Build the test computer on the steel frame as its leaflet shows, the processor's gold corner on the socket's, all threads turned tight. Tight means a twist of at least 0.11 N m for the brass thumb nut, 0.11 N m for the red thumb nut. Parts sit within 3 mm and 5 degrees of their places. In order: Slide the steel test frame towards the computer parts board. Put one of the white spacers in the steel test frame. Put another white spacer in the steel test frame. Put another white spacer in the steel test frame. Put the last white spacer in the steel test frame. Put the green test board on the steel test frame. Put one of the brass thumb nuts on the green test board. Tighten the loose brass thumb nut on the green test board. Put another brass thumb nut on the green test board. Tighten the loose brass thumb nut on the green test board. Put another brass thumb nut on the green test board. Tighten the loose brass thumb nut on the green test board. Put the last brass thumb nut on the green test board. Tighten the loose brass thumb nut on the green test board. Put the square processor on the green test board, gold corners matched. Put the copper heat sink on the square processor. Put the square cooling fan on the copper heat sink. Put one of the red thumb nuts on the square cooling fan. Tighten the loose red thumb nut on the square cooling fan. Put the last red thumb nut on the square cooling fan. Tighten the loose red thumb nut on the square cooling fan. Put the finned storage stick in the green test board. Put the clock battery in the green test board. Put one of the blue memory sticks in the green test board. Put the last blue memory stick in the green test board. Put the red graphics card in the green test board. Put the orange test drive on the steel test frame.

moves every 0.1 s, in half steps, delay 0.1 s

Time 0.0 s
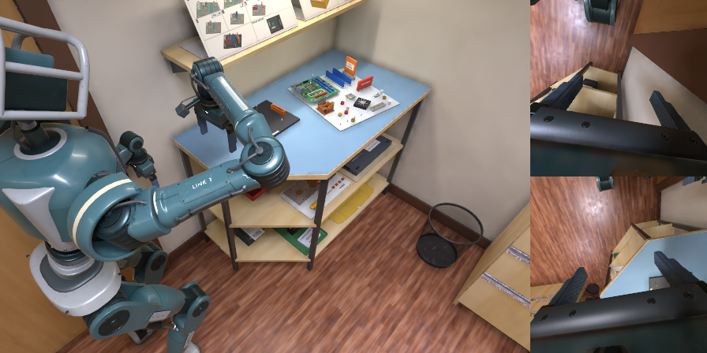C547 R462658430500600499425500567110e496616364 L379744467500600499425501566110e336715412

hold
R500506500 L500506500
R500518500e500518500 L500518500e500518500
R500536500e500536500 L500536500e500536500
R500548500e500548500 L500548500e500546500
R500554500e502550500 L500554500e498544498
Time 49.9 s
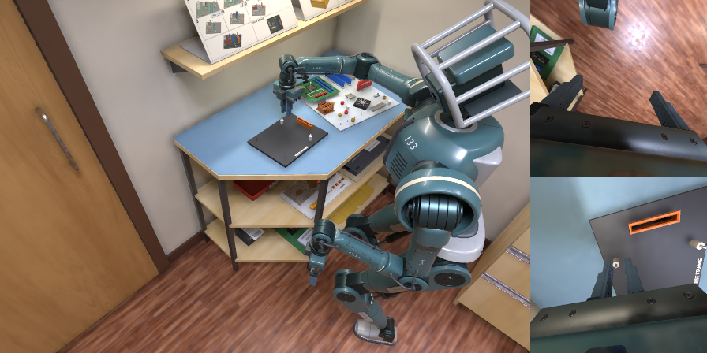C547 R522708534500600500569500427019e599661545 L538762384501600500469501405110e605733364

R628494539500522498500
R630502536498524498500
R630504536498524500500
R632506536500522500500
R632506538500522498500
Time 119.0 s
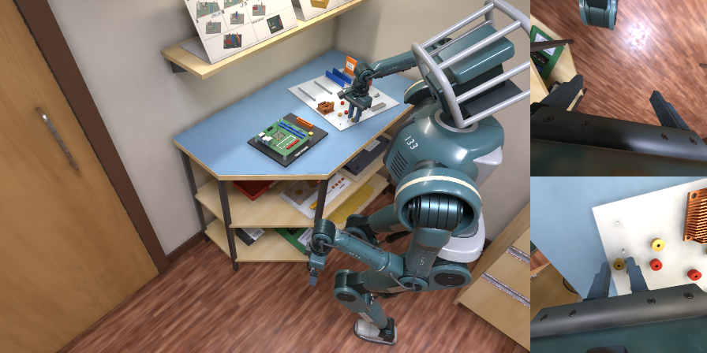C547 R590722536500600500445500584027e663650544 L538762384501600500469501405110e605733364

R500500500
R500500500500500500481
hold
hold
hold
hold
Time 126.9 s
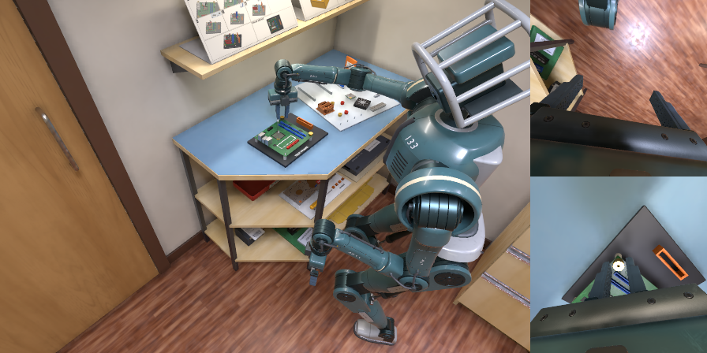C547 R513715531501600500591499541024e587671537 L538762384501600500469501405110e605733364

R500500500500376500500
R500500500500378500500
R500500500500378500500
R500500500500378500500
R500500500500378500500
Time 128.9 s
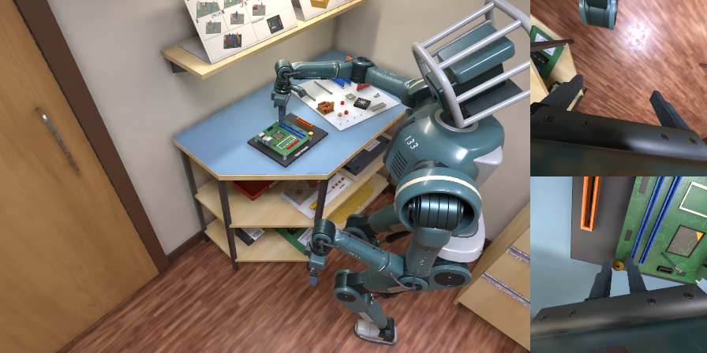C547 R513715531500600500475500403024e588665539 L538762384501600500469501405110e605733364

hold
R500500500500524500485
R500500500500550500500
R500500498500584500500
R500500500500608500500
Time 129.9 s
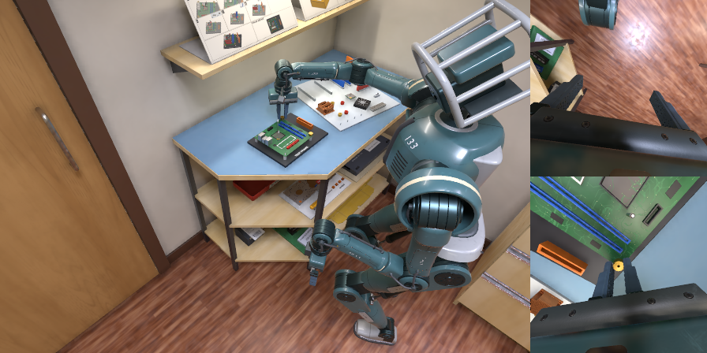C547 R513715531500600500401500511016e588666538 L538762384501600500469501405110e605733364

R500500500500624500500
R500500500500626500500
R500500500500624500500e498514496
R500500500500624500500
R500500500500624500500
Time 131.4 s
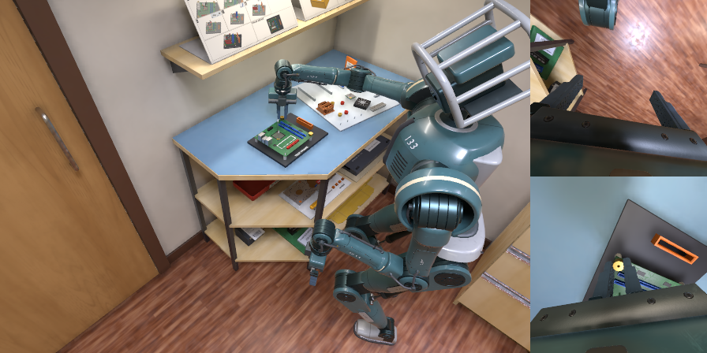C547 R513715531501600500598499481016e587673536 L538762384501600500469501405110e605733364

R500500500500618500500
R500500500500604500500
R500500500500564500500
R500500500500524500500
hold
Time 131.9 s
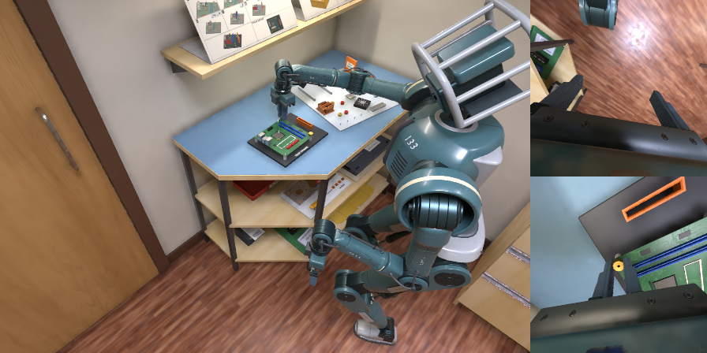C547 R513715531501600500553499415016e586675535 L538762384501600500469501405110e605733364

hold
R500500500500472500510
R500500500500440500507
R500500500500410500500
R500500500500392500500
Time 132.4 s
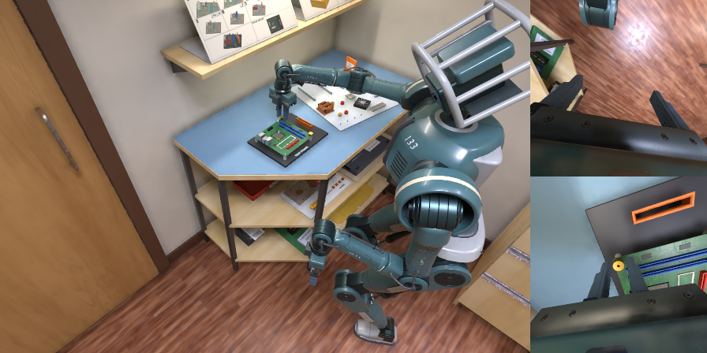C547 R513715531501600500580499440023e586674536 L538762384501600500469501405110e605733364

R500500500500380500500
R500500500500378500500
R500500500500378500500
R500500500500380502500
R500500500500378502500
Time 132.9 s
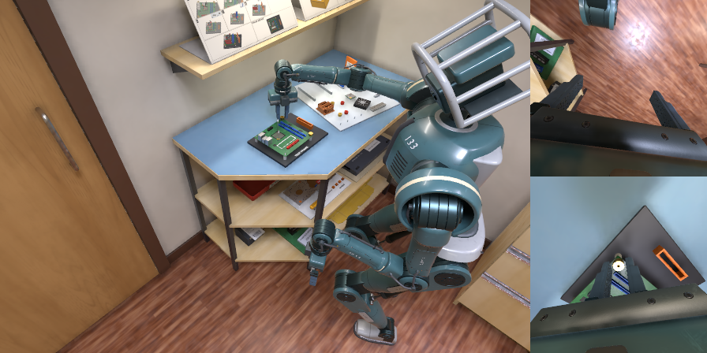C547 R513715531501600500591500541023e587671537 L538762384501600500469501405110e605733364

R500500500500378500500
R500500500500378500500
R500500500500378500500
R500500500500378500500
R500498500500378500500
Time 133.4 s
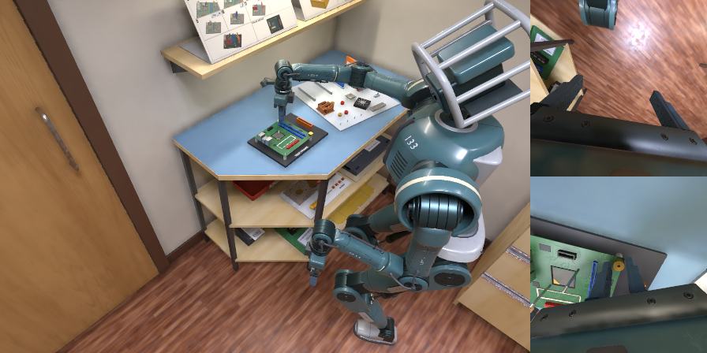C547 R513715531500600500505500600023e587669537 L538762384501600500469501405110e605733364

R500500500500378500500
R500500500500378500500
R500500500500378500500
R498500500500378500500
R500500500500378500500
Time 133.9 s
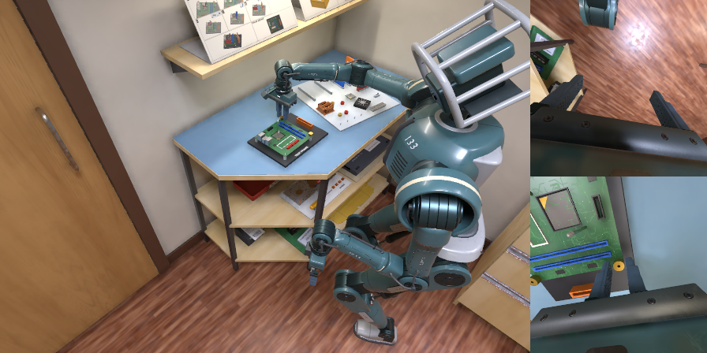C547 R513715531501600500414500551023e587667538 L538762384501600500469501405110e605733364

R500500500500378500500
R500500500500378500500
R500500500500378500500
R500500500500378500500
R500500500500380500500
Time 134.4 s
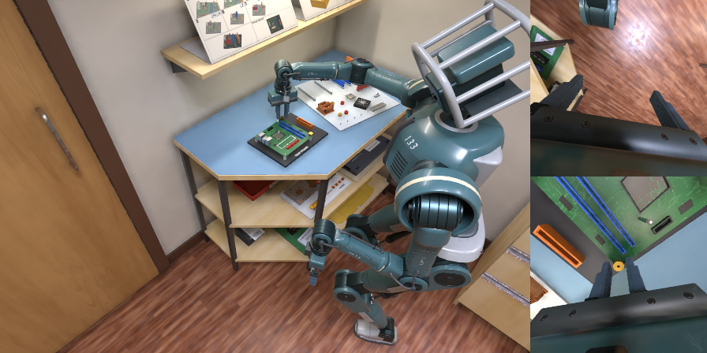C547 R513715531500600500415500447023e588666538 L538762384501600500469501405110e605733364

R500500500500378500500
R500500500500386500500
R500498500500426500500
R500500500500470500500
hold
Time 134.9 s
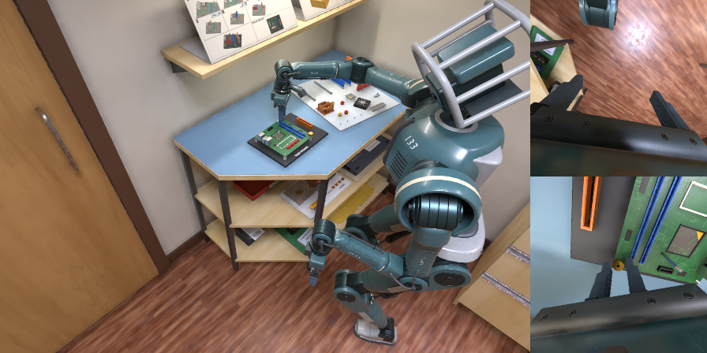C547 R513715531500600500475500403023e588665538 L538762384501600500469501405110e605733364

hold
R500500500500524500485
R500500500500552500500
R500500500500584500500
R500500500500608500500
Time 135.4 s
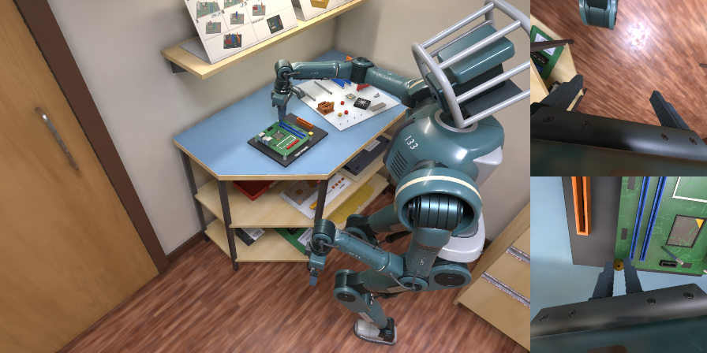C547 R513715531500600500453500412016e588665538 L538762384501600500469501405110e605733364

R500500500500622500500
R500500500500624500500
R500500500500624500500
R500500500500626500500
R500500500500626500500
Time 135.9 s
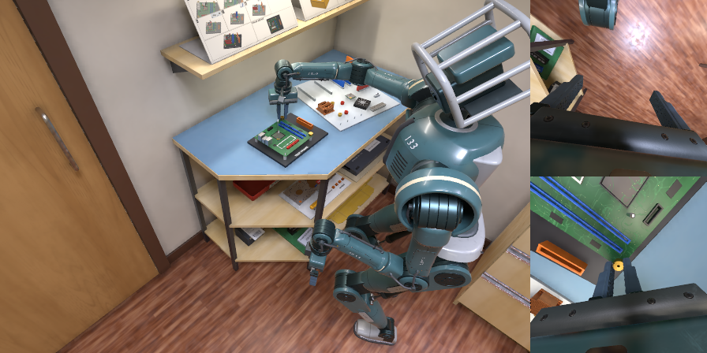C547 R513715532500600500401500511016e588667538 L538762384501600500469501405110e605733364

R500500500500626500500
R500500500500624500500
R500500500500624500500
R500500500500624500500
R500500500500624500500
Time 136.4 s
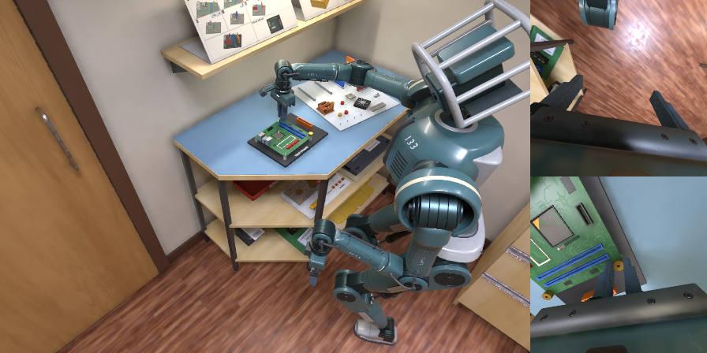C547 R513715531501600500466500594016e587668538 L538762384501600500469501405110e605733364

R498500500500626500500e499518494
R498500500500626502500
R500500500500626502500
R500500500500624500500
R500500500500624500500
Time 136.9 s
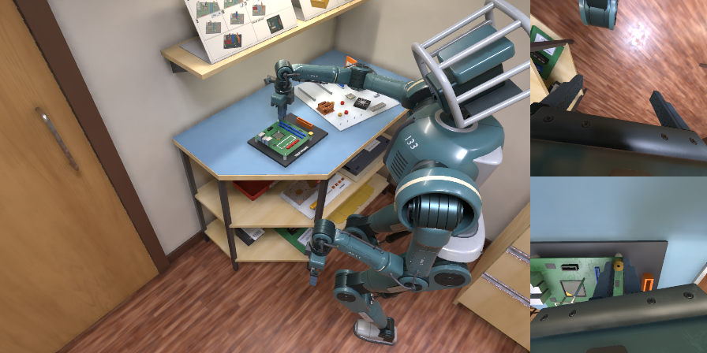C547 R513715531500600500569500572016e587672537 L538762384501600500469501405110e605733364

R500500500500624500500
R500500500500624500500
R500500500500626500500
R500500500500624500500
R500500500500622500500
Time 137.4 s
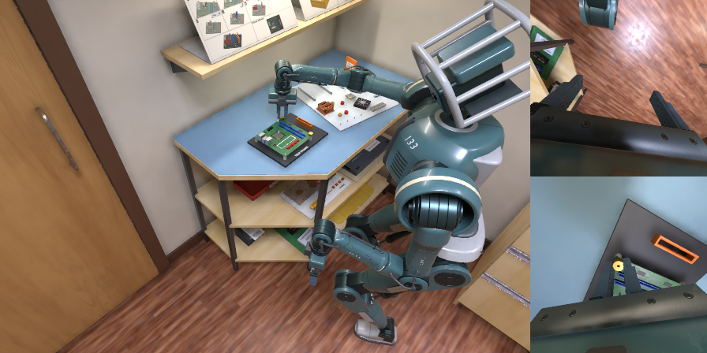C547 R513715531501600500595499470016e587674536 L538762384501600500469501405110e605733364

R500500500500616500500
R500500500500604500500
R500500500500564500500
R500500500500526500500
hold
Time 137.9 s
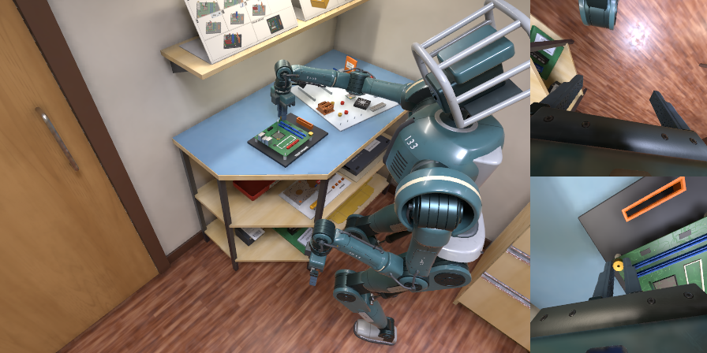C547 R513715531501600500552500415016e586676535 L538762384501600500469501405110e605733364

hold
R500500500500472500510
R500500500500440500508
R500500500500410502500
R500500500500390502500
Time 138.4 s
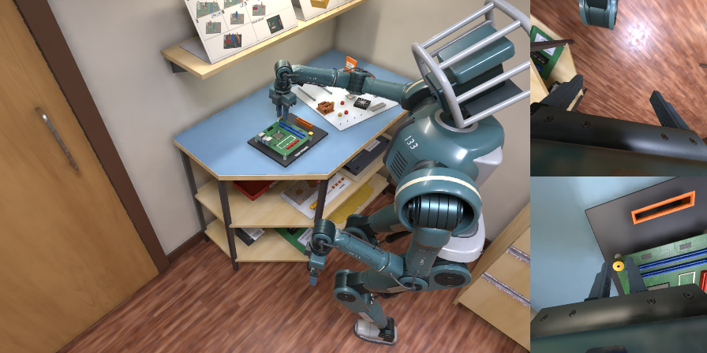C547 R513715531500600500580500439024e586675535 L538762384501600500469501405110e605733364

R500500500500380500500
R500498500500378500500
R500498500500378500500
R500500500500378500500
R500502500500378500500
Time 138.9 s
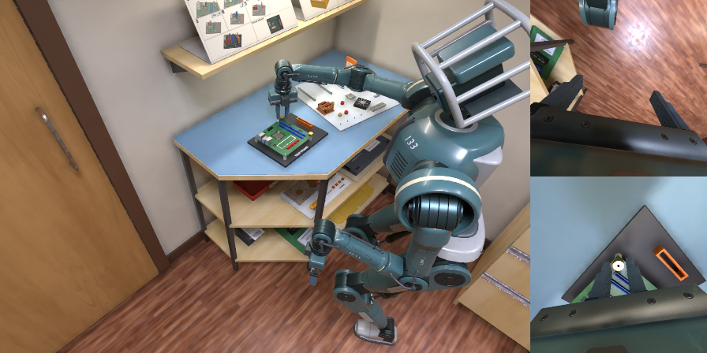C547 R513715531500600500591500541024e587672537 L538762384501600500469501405110e605733364

R500500500500378500500
R500498500500378500500
R500500500500378500500
R500500500500378500500
R500500500500378502500
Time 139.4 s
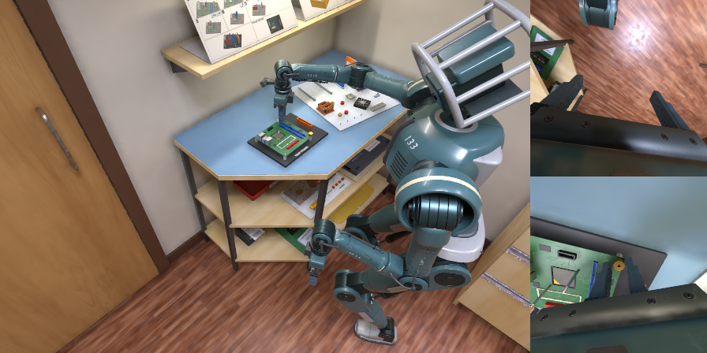C547 R513715531501600500506500600024e587670537 L538762384501600500469501405110e605733364

R500500502500378502500
R500500502500378500500
R498500500500378500500
R500500498500376500500
R500500500500376500500
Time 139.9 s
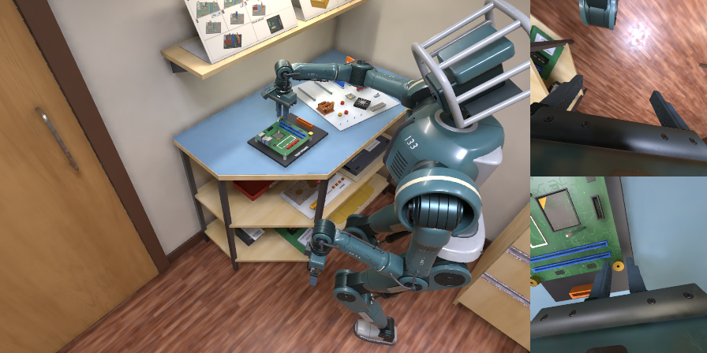C547 R513715531500600500414500551024e588668538 L538762384501600500469501405110e605733364

R500500500500378500500
R500500500500380500500
R500500500500378500500
R500500500502378500500
R500500500500378500500
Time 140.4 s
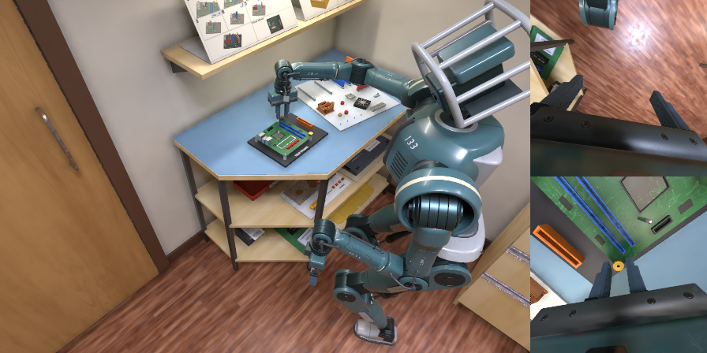C547 R513715531500600500415500447024e588666538 L538762384501600500469501405110e605733364

R500500500500378500500
R500500500500386500500
R500500500500426500500
R500500500500472500500
R500500500
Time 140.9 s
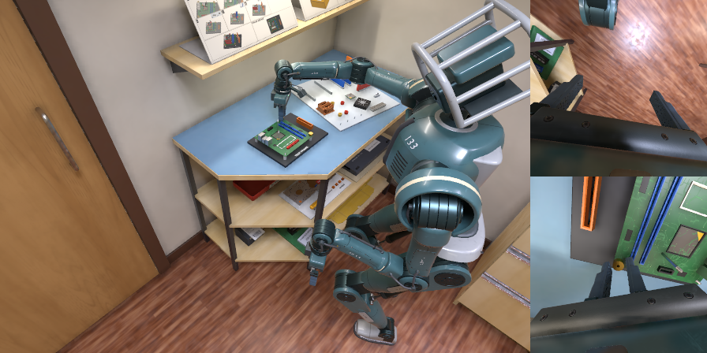C547 R513715531500600500475500403024e588665538 L538762384501600500469501405110e605733364

R500500500500500500500
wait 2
R500500500500524500485
R500500500500552500500
R500500500500584500500
R500500500500608500500
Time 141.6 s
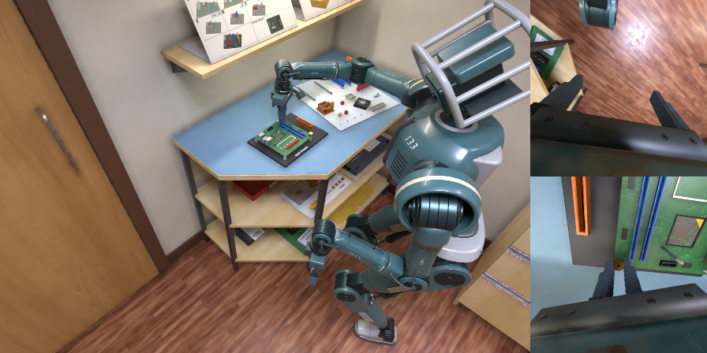C547 R513715531500600500445500417016e588665538 L538762384501600500469501405110e605733364

R500500500500622500500
R500500500500624500500
R500500498500624500500
R500500498500626500500
R500500498500626500500
